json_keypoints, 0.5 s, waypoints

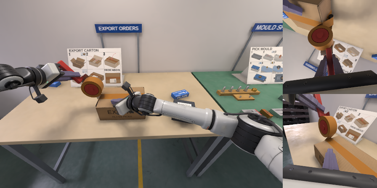R 593 184 971, 53 70 -48, 79 -61 0, 0. L 646 383 1089, 87 -18 -45, -10 84 -53, 22. Base. Head 4 38. Camera 156 5 1371, 79 5 -61, 7 -100 0
{"right": {"points": [528.4, 100.3, 1028.0, 584.7, 190.0, 970.6, 600.6, 177.8, 970.6]}, "left": {"points": [541.7, 404.5, 1143.2, 644.4, 400.4, 1077.9, 648.5, 365.1, 1099.9]}, "base": [0.0, 0.0, 0.000], "head": [0.068, 0.662]}

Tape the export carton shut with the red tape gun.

{"right": {"points": [529.6, 100.1, 1022.7, 584.8, 188.4, 962.3, 600.6, 176.2, 962.2]}, "left": {"points": [538.4, 432.8, 1170.7, 642.4, 418.9, 1111.6, 644.4, 401.7, 1122.6]}, "base": [0.0, -0.1, -0.001], "head": [0.068, 0.659]}
